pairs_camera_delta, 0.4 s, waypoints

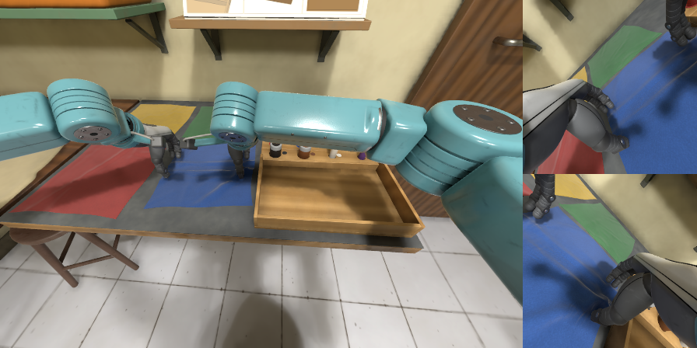R -51 -27 474, 0 69 72, 0 -72 69, 57, tips 15 11 125, 21 83 126, 4 83 126. L -238 -29 473, 0 69 72, -1 72 -69, 58, tips 15 -10 124, 21 -83 126, 4 -84 125. Base. Head 4 46. Camera 353, 0 -69 -72

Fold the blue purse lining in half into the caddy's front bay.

R: position x=+0 y=+10 z=+12 grip=+1 thumb thumb_x=+0 thumb_y=+0 thumb_z=+0 index index_x=+0 index_y=+0 index_z=+0 middle middle_x=+0 middle_y=+0 middle_z=+0 | L: position x=+0 y=+11 z=+12 rotation rx=+0.0 ry=+0.1 rz=+0.0 grip=-1 thumb thumb_x=+0 thumb_y=+0 thumb_z=+0 index index_x=+0 index_y=+0 index_z=+0 middle middle_x=+0 middle_y=+0 middle_z=+0 | base forward=+0 left=+0 turn_left=+0.0 | head pan=-0.1 tilt=+0.0
